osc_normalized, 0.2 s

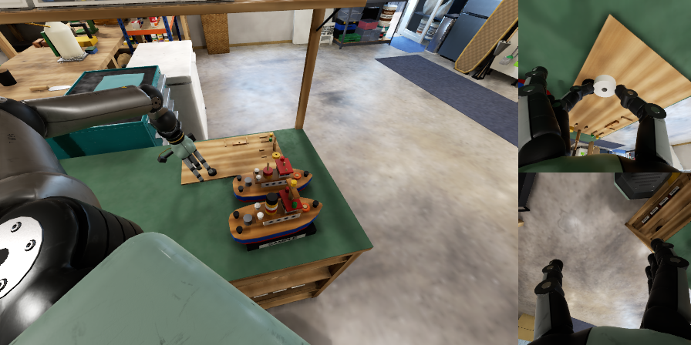R 379 -394 1180, 0 1 -100, 0 100 1, 126, tips 0 -75 145, 23 74 147, 0 74 147, -23 74 147. L 460 571 921, 20 -9 -98, 29 96 -2, 30, tips 0 24 145, 23 -86 141, 0 -23 147, -23 -86 141. Base. Head 33 48. Camera 119 44 1511, 56 36 -75, 54 -84 0

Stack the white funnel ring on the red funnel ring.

[0.002, -0.002, -0.001, 0.000, 0.000, 0.000, -1.00, 0.000, 0.000, 0.000, 0.000, 0.000, 0.000, 0.000, 0.000, 0.000, 0.000, 0.000, 0.000, 0.081, -0.231, 0.129, 0.003, -0.002, -0.079, 0.76, 0.000, 0.000, 0.000, 0.000, 0.022, 0.012, 0.000, 0.000, 0.000, 0.000, 0.026, 0.012, 0.000, 0.000, 0.000, 0.000, 0.000]
